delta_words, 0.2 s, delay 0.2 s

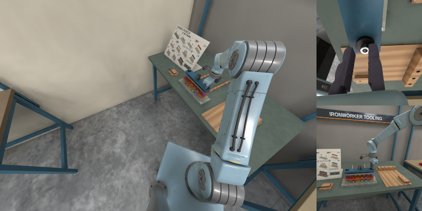R 360 550 529, 1 100 0, 79 -1 62, 22. Camera 700, 0 84 54, 100 0 0

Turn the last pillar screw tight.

R right 2 up 8 away 2 tipaway 0
